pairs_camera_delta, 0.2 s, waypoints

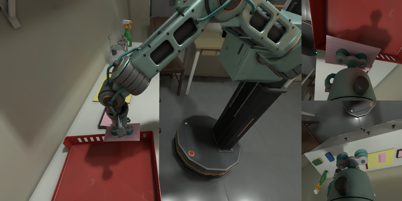R 145 -469 782, -3 72 69, -5 69 -72, 40. L -106 117 509, -2 72 69, -100 2 -4, 0. Camera 545, 3 -72 -69

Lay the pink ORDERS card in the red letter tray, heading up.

R: position x=+0 y=+0 z=+0 rotation rx=+0.0 ry=+0.0 rz=+0.0 | L: position x=-19 y=+45 z=-23 rotation rx=+0.0 ry=-0.7 rz=-0.7
